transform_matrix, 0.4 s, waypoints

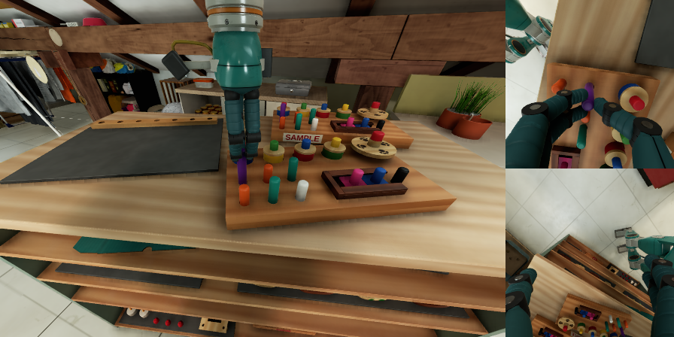R 360 -295 335, 0 1 -100, -98 21 0, 126, tips 0 -75 146, 12 74 147, -12 74 147. L 325 250 100, -1 -2 -100, 55 84 -2, 5, tips 0 12 145, 12 -10 146, -12 -9 146. Base. Head 46 36. Camera 168 63 237, 56 58 -59, 72 -70 0
right matrix: -0.206 -0.979 0.001 0.360 -0.979 0.206 0.005 -0.295 -0.005 0.000 -1.000 0.335; gripper: 0.126; thumb: 0.000 -0.075 0.146; index: 0.012 0.074 0.147; middle: -0.012 0.074 0.147
left matrix: -0.837 0.547 -0.014 0.325 0.547 0.837 -0.017 0.250 0.003 -0.022 -1.000 0.100; gripper: 0.005; thumb: 0.000 0.012 0.145; index: 0.012 -0.010 0.146; middle: -0.012 -0.009 0.146
base: 0.000 0.000 0.000
head: 0.800 0.627

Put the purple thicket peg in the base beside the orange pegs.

right matrix: -0.206 -0.979 0.000 0.360 -0.979 0.206 0.005 -0.294 -0.005 0.001 -1.000 0.335
left matrix: -0.838 0.546 -0.015 0.324 0.546 0.837 -0.017 0.250 0.004 -0.022 -1.000 0.086; gripper: 0.000; thumb: 0.000 0.001 0.141; index: 0.012 0.000 0.142; middle: -0.012 -0.003 0.144
head: 0.798 0.626
